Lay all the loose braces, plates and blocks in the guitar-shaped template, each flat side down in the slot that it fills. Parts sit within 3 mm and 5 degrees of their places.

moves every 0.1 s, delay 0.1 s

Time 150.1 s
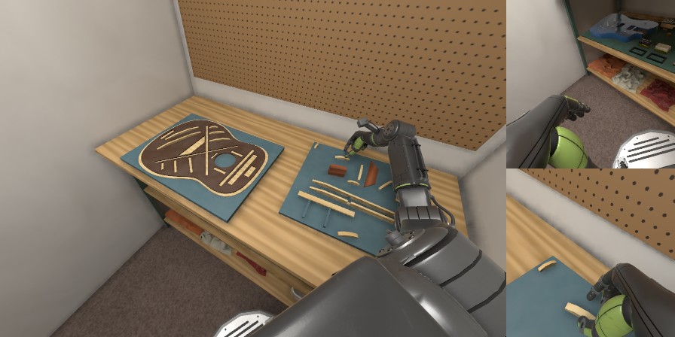C546 R597631400473596505522501597013t515527624i515567626m506543574r490541566l478539559e596601301 L438666230537592512559487420096t515512623i521394624m504394625r487393622l472396602e472598143 E471546

R496491501496499483500
R496494500496499484500
R497496501497500487500
R497498500498500491500
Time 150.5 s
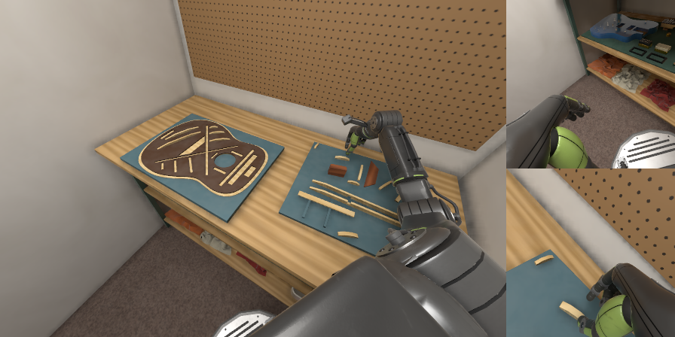C546 R597628401494600500522501598013t515527624i515567626m506543574r490541566l478539559e597598303 L438666230537592512559487420096t515512623i521394624m504394625r487393622l472396602e472598143 E471546

R498499500499500495500
hold
hold
R499496500
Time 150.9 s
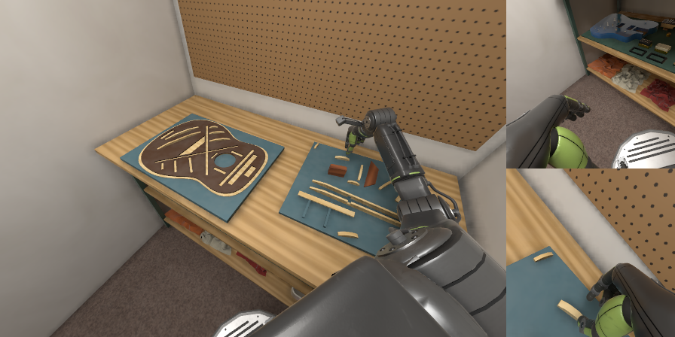C546 R597627401501600499522501598013t515527624i515567626m506543574r490541566l478539559e597597304 L438666230537592512559487420096t515512623i521394624m504394625r487393622l472396602e472598143 E471546

R499490500
R499484500
R499482500
R499485500
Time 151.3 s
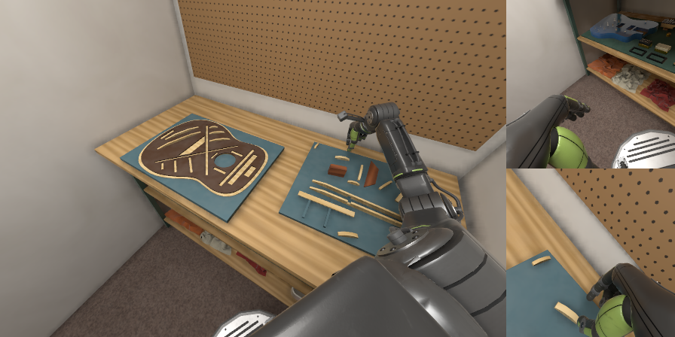C546 R597621401500600499522501598013t515527624i515567626m506543574r490541566l478539559e597595305 L438666230537592512559487420096t515512623i521394624m504394625r487393622l472396602e472598143 E471546

R499490500
hold
R499499500
hold
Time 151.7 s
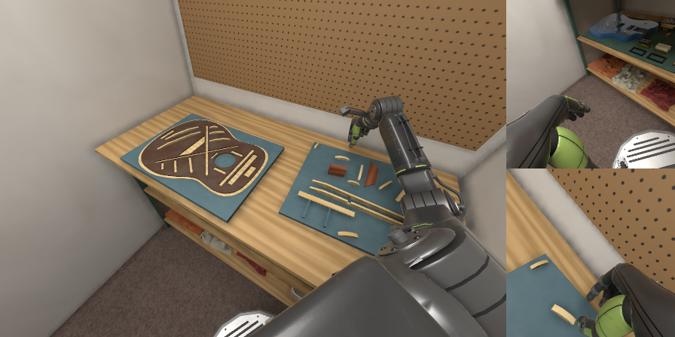C546 R597618401500600499522501598013t515527624i515567626m506543574r490541566l478539559e598594306 L438666230537592512559487420096t515512623i521394624m504394625r487393622l472396602e472598143 E471546

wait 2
Rt500496501i500505501m500500504
Rt500484502i500516502m499504521
Rt500471501i502528501m498525542
Rt500468498i506529498m499549544
Rt500477497i506521497m501555526
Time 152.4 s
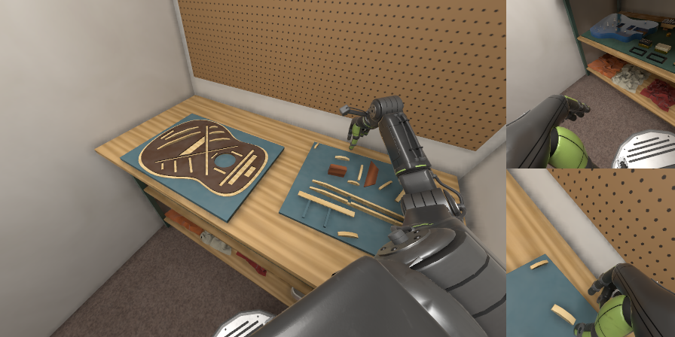C546 R597618401500600499522501598041t515511626i516585628m505549600r490541566l478539559e598594306 L438666230537592512559487420096t515512623i521394624m504394625r487393622l472396602e472598143 E471546

Ri506510497m502534506
Rm501517500
hold
R500501499t500505501i501493501m500492500
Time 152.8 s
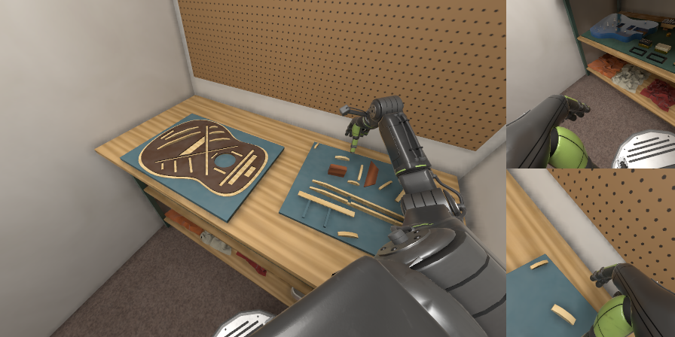C546 R597618401500600499522501598096t515488623i523605624m506602625r490541566l478539559e598594306 L438666230537592512559487420096t515512623i521394624m504394625r487393622l472396602e472598143 E471546

R503501499501502500500t500516501i500484501
R505502499501503500500t500515501i500485501m500489500
R506511500501503500500t500512500i500488500m500488500
R507520500501503500500t500512500i500487500m500488500
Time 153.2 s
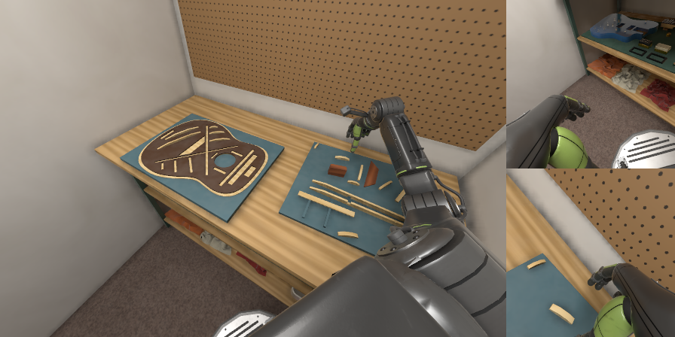C546 R598619400500600500525500597073t515503625i524590625m506593626r490541566l478539559e598595305 L438666230537592512559487420096t515512623i521394624m504394625r487393622l472396602e472598143 E471546

R504521499t500513500i500488500m500488500
R501516500t500511500i500488500m500488500
R499508500t500510500i500488500m500488500
R499503500t500509500i500490500m500488500
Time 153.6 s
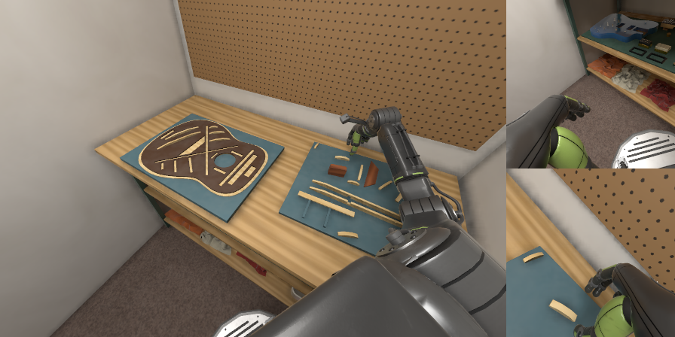C546 R600626400500600500527500596046t515516625i524576625m506578626r490541566l478539559e597597303 L438666230537592512559487420096t515512623i521394624m504394625r487393622l472396602e472598143 E471546

Rt500509500i500495500m500495500
Rt500503500i500497500m500495500
Rt500501500i500499500m500499500
Rt500504499i500497499m500496499r500500499l500500499
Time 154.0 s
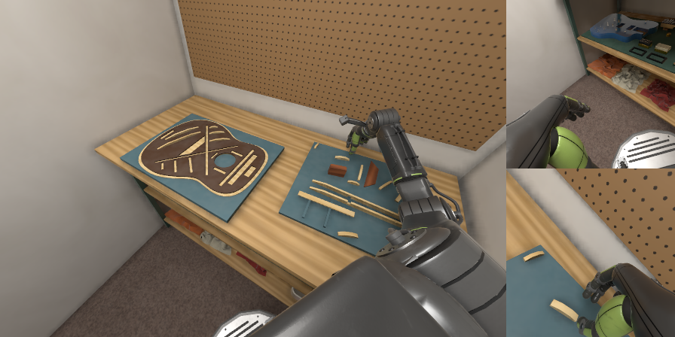C546 R600627401500600500527500596026t515526625i524566625m506567626r490541566l478539559e597598303 L438666230537592512559487420096t515512623i521394624m504394625r487393622l472396602e472598143 E471546

Rt500501500i500499500m500499500r500499500l501500500
R499499500t500501500i500501500
Rr500500501l500500501
R499500500i500501500
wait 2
R495506500500501500500
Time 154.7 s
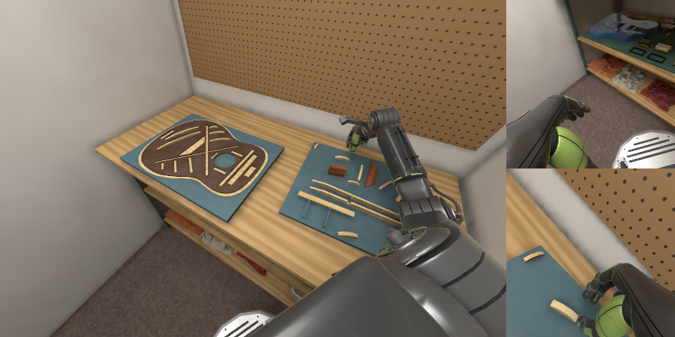C546 R600627401500600500527500596024t515527624i524566625m506566626r490540566l478539560e597597303 L438666230537592512559487420096t515512623i521394624m504394625r487393622l472396602e472598143 E471546

R492511501
R491515502499501500500
R492517502
R495517501500501500500
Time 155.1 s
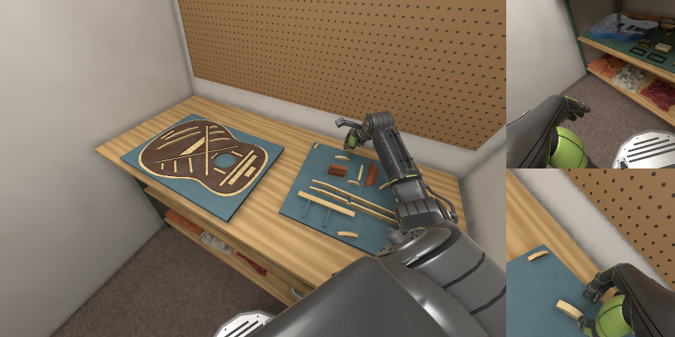C546 R597631401500600500528500596024t515527624i524566625m506566626r490540566l478539560e595599303 L438666230537592512559487420096t515512623i521394624m504394625r487393622l472396602e472598143 E471546

R498516500
R499513499
R500509499
R500505500
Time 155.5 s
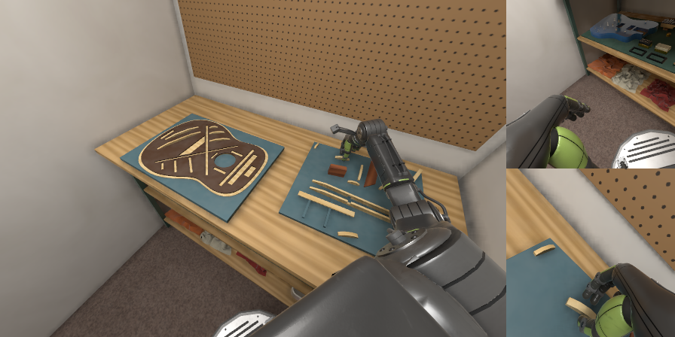C546 R596637401500600499529501596024t515527624i524566625m506566626r490540566l478539560e594602303 L438666230537592512559487420096t515512623i521394624m504394625r487393622l472396602e472598143 E471546

hold
hold
hold
Rt500505500i500496500m500495500
hold
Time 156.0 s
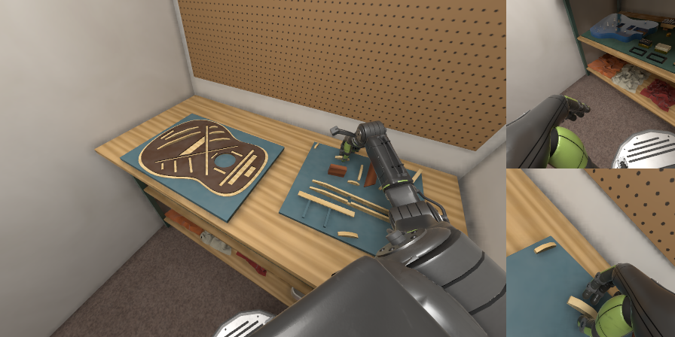C546 R596639401500600500529500596023t515527624i524566625m506565626r490540566l478539560e594602303 L438666230537592512559487420096t515512623i521394624m504394625r487393622l472396602e472598143 E471546

Rt500505500i500495500m500494500
Rt500505500i500495500m500494500
Rt500505500i500495500m500494500
Rt500505500i500495500m500494499
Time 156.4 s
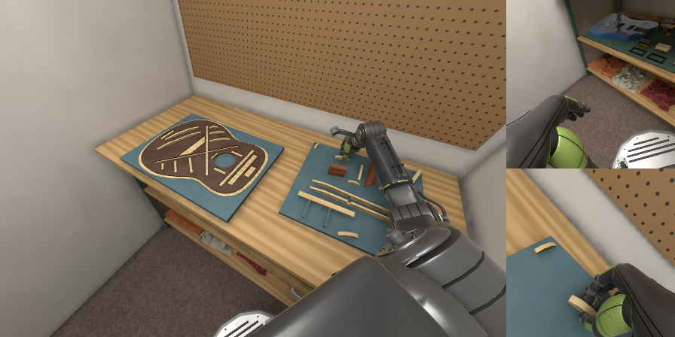C546 R596639401500600500529500596010t515534625i524560625m506558626r490540566l478539560e594602303 L438666230537592512559487420096t515512623i521394624m504394625r487393622l472396602e472598143 E471546

Rt500503499i500499500m500498499
Rt501507498i499498499m500497498r500500498l500500498
R499499500t501509497r500500497l501500497
R499495500t501510497i499496498m500494497
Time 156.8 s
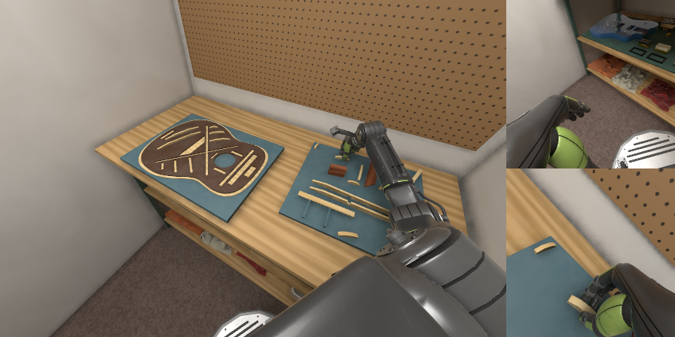C546 R596639401500600500529500596009t515534625i524559626m506557626r490540565l478539559e594602303 L438666230537592512559487420096t515512623i521394624m504394625r487393622l472396602e472599143 E471546

R499488500i499495499m500494498r500500497l501500498
R499482500t500508498r500500497l500500498
R499476500
R499472500r499500497l500500498
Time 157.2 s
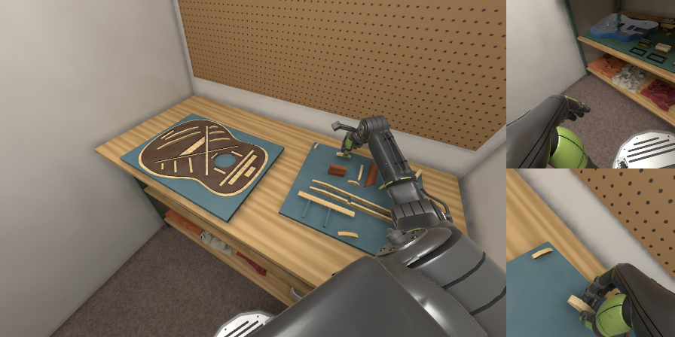C546 R596632401500600500529500596008t515534625i524558626m506557626r491540561l479540556e594600303 L438666230537592512559487420096t515512623i521394624m504394625r487393622l472396602e472598143 E471546

R500472499
R499476500r500501498l500501498
R499482500
R499488500
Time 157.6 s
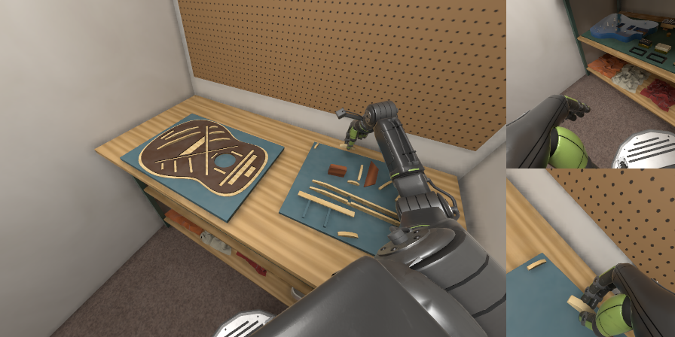C546 R596621401500600500529500596008t515534625i523558626m506556626r490540559l479540553e596596305 L438666230537592512559487420096t515512623i521394624m504394625r487393622l472396602e472598143 E471546

R499494500r499501499l500501499
hold
hold
R491500498
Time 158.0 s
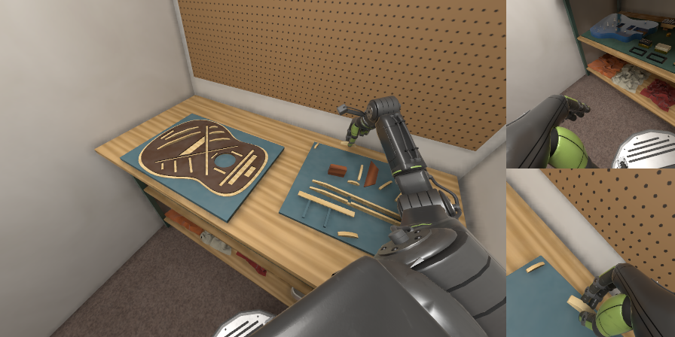C546 R596619401500600500529500596008t515534625i523558626m506556626r490542558l478541552e596595306 L438666230537592512559487420096t515512623i521394624m504394625r487393622l472396602e472598143 E471546

R481500497500501500500
R470501495
R461502494500501500500
R454502493500502500500e489509503
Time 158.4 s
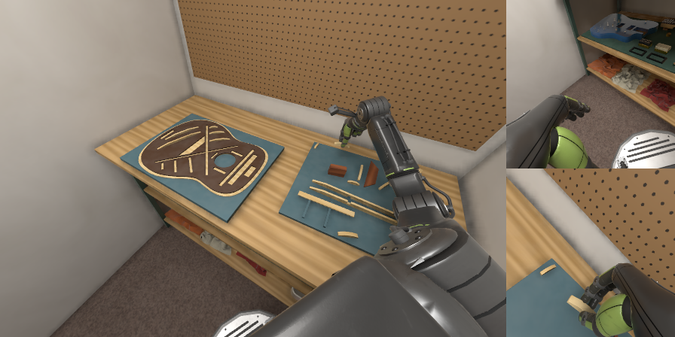C546 R587618400500600500530500595008t515534625i523558626m506556626r490542558l478541552e595597306 L438666230537592512559487420096t515512623i521394624m504394625r487393622l472396602e472598143 E471546

R450501492
R450501492500501500500
R449502492500502501500
R449501492
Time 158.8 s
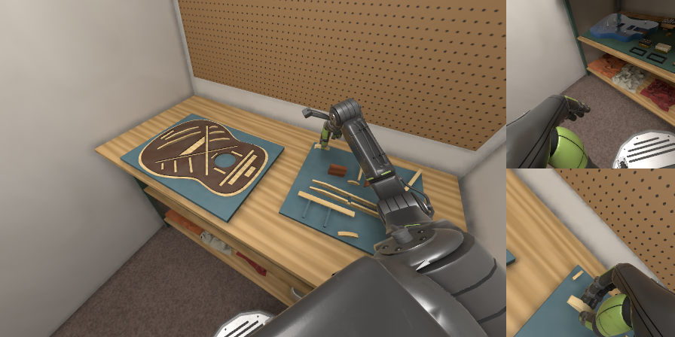C546 R566619396500600500532500595008t515534625i523558626m506556626r490542558l478541552e589601308 L438666230537592512559487420096t515512623i521394624m504394625r487393622l472396602e472598143 E471546

R449501492500501501500
R449501492500502500500
R449501492500502500500
R449501492500501501500
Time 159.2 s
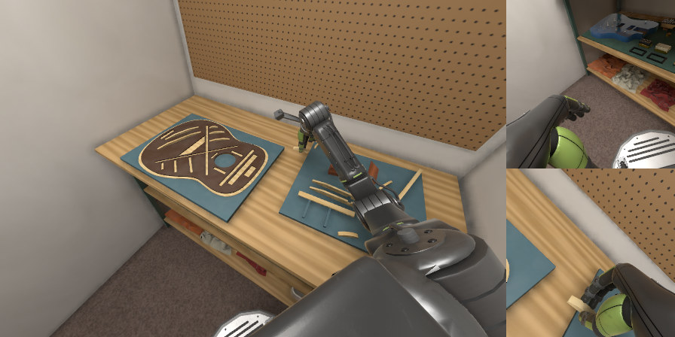C546 R544619392500600501535500594008t515534625i523558626m506556626r490542558l478541552e577605313 L438666230537592512559487420096t515512623i521394624m504394625r487393622l472396602e472598143 E471546

R449502492500501501500
R450501493
R450501493500502500500
R450501492500502501500
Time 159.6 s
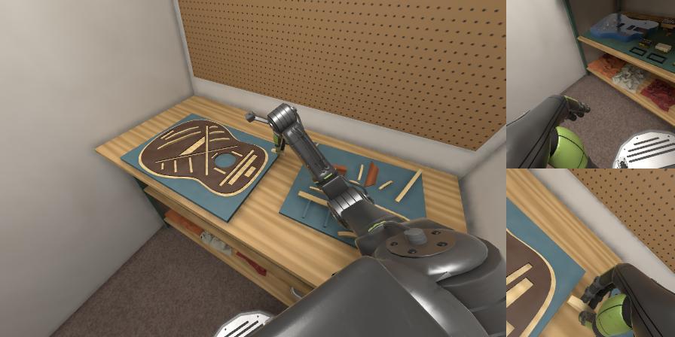C546 R519619389499600501537500593008t515534625i523558626m506556626r490542558l478541552e558608318 L438666230537592512559487420096t515512623i521394624m504394625r487393622l472396602e472598143 E471546

R449502492500502501500
R449502492e464496506
R450501493500501500500
R450501493501502501500
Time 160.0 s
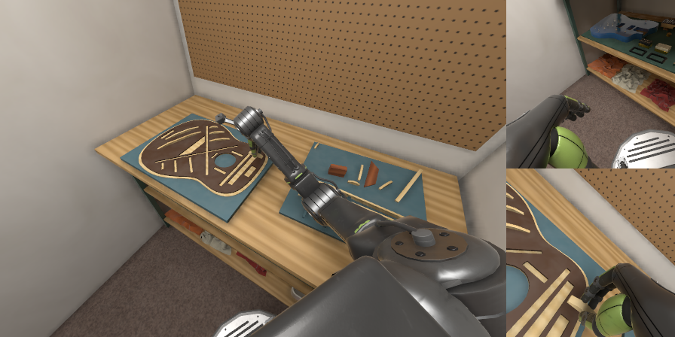C546 R499619385499600501539500592008t515534625i523558626m506556626r490542558l478541552e546607319 L438666230537592512559487420096t515512623i521394624m504394625r487393622l472396602e473598143 E471546

R449502492
R450506492500501500500
R453510493500502500500
R461517494
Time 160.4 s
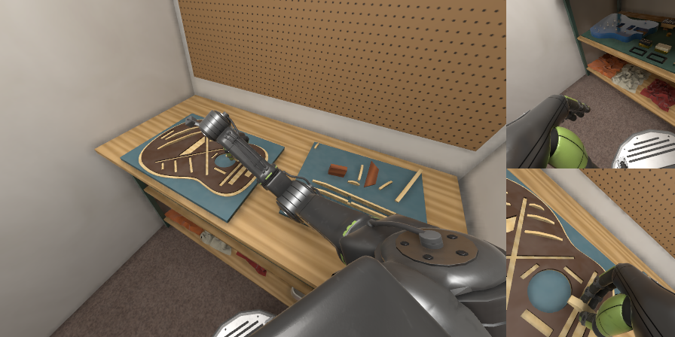C546 R478620382498600501541500591008t515534625i523558626m506556626r490542558l478541552e529605319 L438666230537592512559487420096t515512623i521394624m504394625r487393622l472396602e473598143 E471546

R473522496
R486521498500500501500
R495516499
R500510499
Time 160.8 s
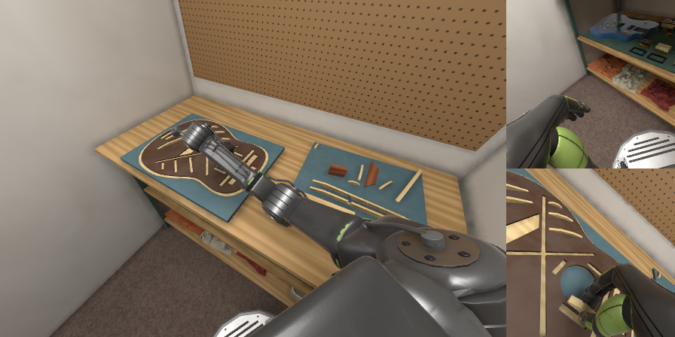C547 R468630380498600501543500590008t515534625i523558626m506556626r490542558l478541552e519605315 L438667230537592512558487420096t515512623i521394624m504394625r487393622l472396602e471599143 E471546

hold
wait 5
R501501500
hold
hold
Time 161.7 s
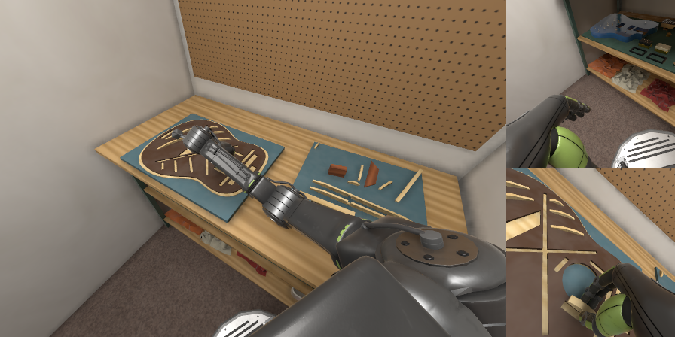C547 R468631380498600501543500590008t515534625i523558626m506556626r490542558l478541552e520606315 L437667230537592512558487420096t515512623i521394624m504394625r487393622l472396602e471599143 E471546

hold
R498502498500501499500
R496504496500502499500
R496505497
R499505499
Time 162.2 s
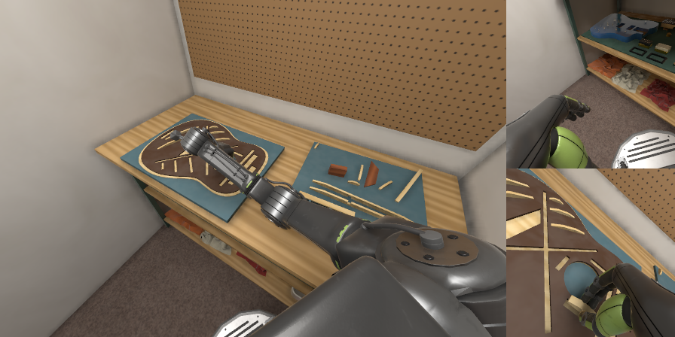C546 R466631379499600501544499590008t515534625i523558626m506556626r490542558l478541552e518605315 L438666230537592512559487420096t515512623i521394624m504394625r487393622l472396602e473598143 E471546

R500505500
R501504500
R500504500
R500503499
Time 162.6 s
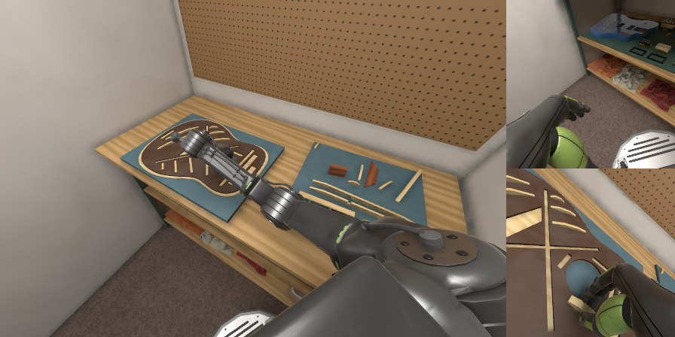C546 R466633379499600501544499590008t515534625i523558626m506556626r490542558l478541552e519605314 L438666230537592512559487420096t515512623i521394624m504394625r487393622l472396602e473598143 E471546

R500502499
R501502500
R502502500
R502501499
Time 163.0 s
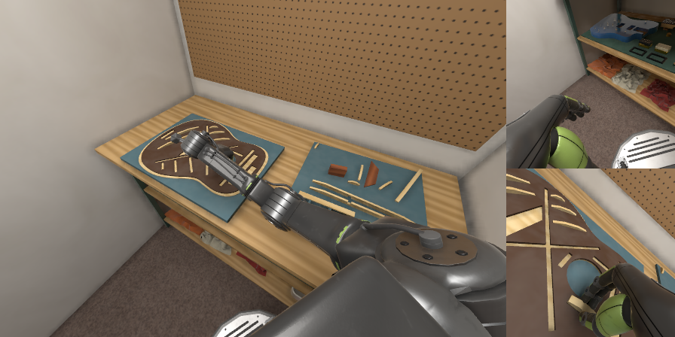C547 R467634379499600501544499590008t515534625i523558626m506556626r490542558l478541552e518606314 L437667230537592512558487420096t515512623i521394624m504394625r487393622l472396602e471599143 E471546

R501501499
R500501500
hold
hold
Rt500505499i500498499m500498499
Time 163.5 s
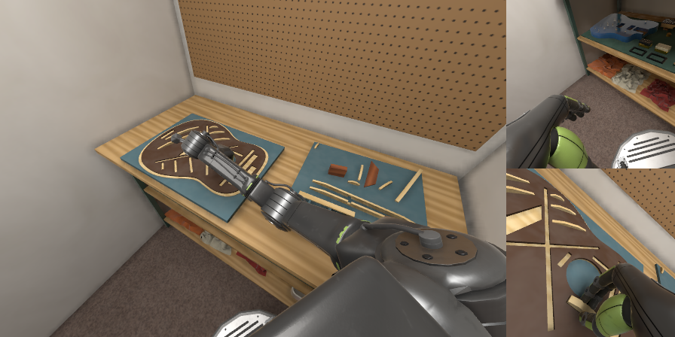C547 R467634379499600501544499590008t515534625i523558626m506556626r490542558l478541552e519606314 L437667230537592512558487420096t515512623i521394624m504394625r487393622l472396602e471599143 E471546

Rt501500500i500499500m500499500
R500502500t500498500i500502500m500502500
Rt500496500i500505500m500505500
Rt499494500i500508500m500511500r500500502l500500502
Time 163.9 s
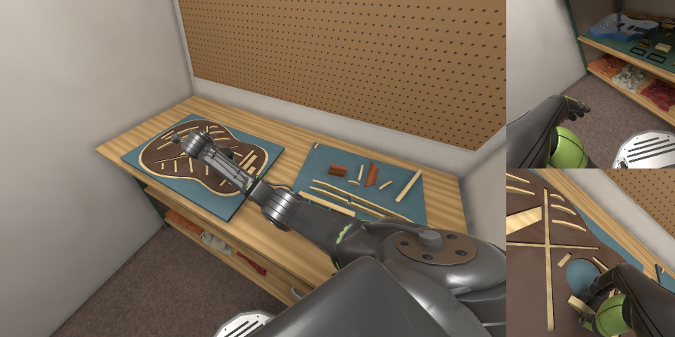C547 R467634379499600501544499590010t516532625i524558626m506556626r490542558l478541552e519606314 L437667230537592512558487420096t515512623i521394624m504394625r487393622l472396602e471599143 E471546

R500501500t499494499i500506499m500510499r500499504l501498503
Rt499495499i500502500m500508499r500500504l500499502
R500501500m500501500r500500504l501498503
Rt500501500m500498500l501498503
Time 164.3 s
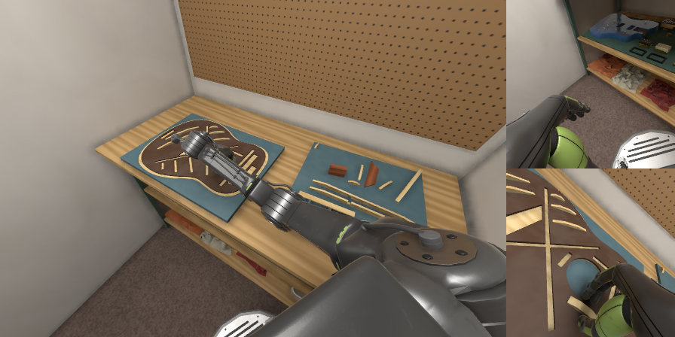C546 R467634379499600501544499590025t515527624i524565625m506568625r490541561l478540555e519606314 L438666230537592512559487420096t515512623i521394624m504394625r487393622l472396602e473598143 E471546

Rt500503500m500497500r500500502l501499503
R500499500m500498500r500500502
R500497500
R500493500r500499501l500500501
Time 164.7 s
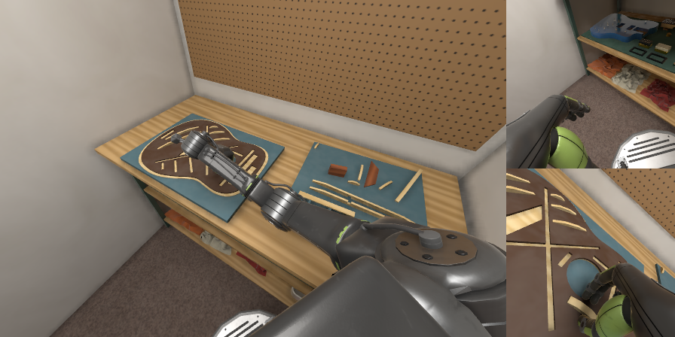C547 R467634379499600501544499590022t515528624i524565626m506565625r490541565l479539558e519606314 L437667230537592512558487420096t515512623i521394624m504394625r487393622l472396602e471599143 E471546

R500489500
R508482500500499500500e507495508
R522474500500496500500
R537474502499494499500
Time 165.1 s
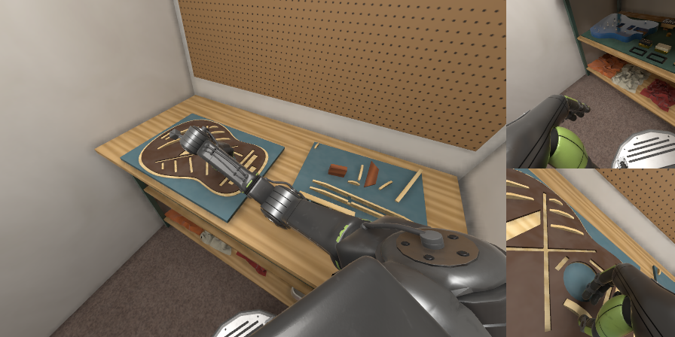C547 R468629379499600502544499590021t515529624i524565626m506565625r490540566l479539559e519605315 L437667230537592512558487420096t515512623i521394624m504394625r487393622l472396602e471599143 E471546

R546483505499492499500
R549492509500491500500
R549497513500492500500
R549499515499492500500
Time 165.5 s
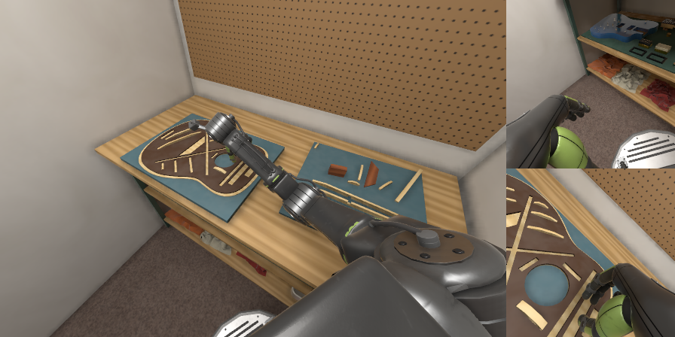C546 R486620381499600501533499594021t515529624i524565626m506565625r490540566l479539559e536607319 L438666230537592512559487420096t515512623i521394624m504394625r487393622l472396602e473598143 E471546

R549500517499492500500
R548500519500492500500
R548500519500492499500e541494500
R548501518500492499500
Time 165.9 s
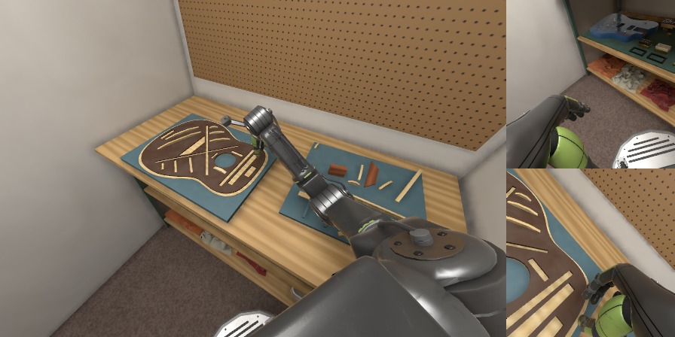C546 R507619389499600500521500598021t515529624i524565626m506565625r490540566l479539559e553607319 L438666230537592512559487420096t515512623i521394624m504394625r487393622l472396602e473598143 E471546

R548500518500492500500
R548500516500492500500
R550500513500492500500
R550500509500491500500
